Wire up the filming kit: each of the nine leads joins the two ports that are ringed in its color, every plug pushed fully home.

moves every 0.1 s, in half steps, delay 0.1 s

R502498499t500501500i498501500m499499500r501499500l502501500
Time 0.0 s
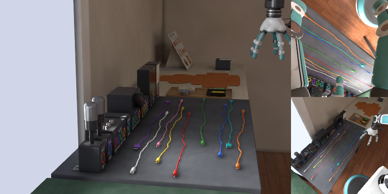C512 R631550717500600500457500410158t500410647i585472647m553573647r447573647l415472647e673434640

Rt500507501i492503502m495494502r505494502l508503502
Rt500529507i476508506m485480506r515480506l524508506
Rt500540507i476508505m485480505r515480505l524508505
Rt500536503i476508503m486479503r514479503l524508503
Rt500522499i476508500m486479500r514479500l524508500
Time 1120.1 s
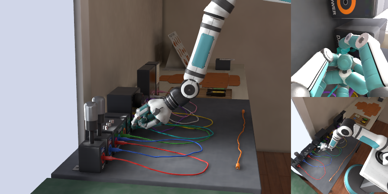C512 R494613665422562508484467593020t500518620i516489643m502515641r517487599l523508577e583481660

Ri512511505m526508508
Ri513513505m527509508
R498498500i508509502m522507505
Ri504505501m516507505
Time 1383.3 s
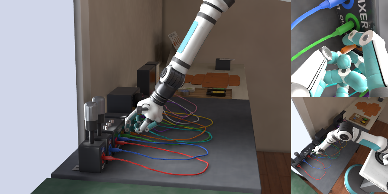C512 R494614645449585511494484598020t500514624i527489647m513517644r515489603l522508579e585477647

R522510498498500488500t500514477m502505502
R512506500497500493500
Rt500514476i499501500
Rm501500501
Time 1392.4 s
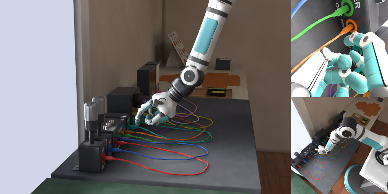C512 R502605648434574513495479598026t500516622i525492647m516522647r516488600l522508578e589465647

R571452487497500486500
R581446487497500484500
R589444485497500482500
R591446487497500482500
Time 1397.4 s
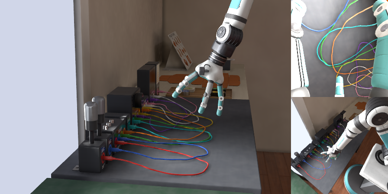C512 R546581640458591508490487599158t500410647i586472647m553573647r447573647l414472647e616433646

hold
hold
hold
hold
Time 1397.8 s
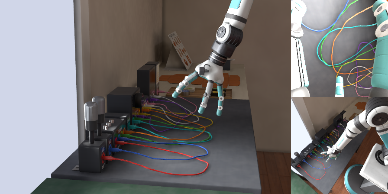C512 R546581640458591508490487599158t500410647i586472647m553573647r447573647l414472647e616433646

done
